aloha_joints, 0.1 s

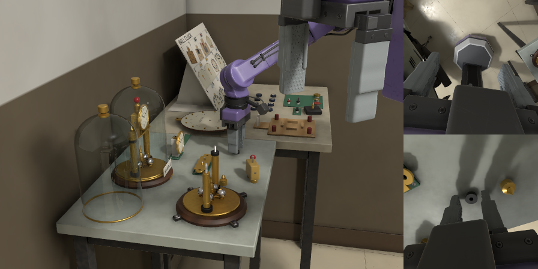R joints 100 123 50 107 -85 -74 64, 218 -583 23, 0 0 -100, -81 -59 0, 33. L joints 142 19 46 82 -9 -99 69, 531 125 414, 0 0 -100, 0 -100 0, 94. Torso joints 821. Base. Camera 836 473 551, -40 -84 -37, -90 44 -2
[2.477, 0.335, 0.801, 1.427, -0.152, -1.725, 1.210, 1.00, 1.754, 2.155, 0.877, 1.864, -1.491, -1.285, 1.116, 0.35, 0.821, 0.000, 0.000, 0.000]

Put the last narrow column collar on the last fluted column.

[2.478, 0.337, 0.801, 1.429, -0.152, -1.725, 1.210, 1.00, 1.761, 2.146, 0.851, 1.850, -1.504, -1.259, 1.109, 0.35, 0.822, 0.000, 0.000, 0.000]
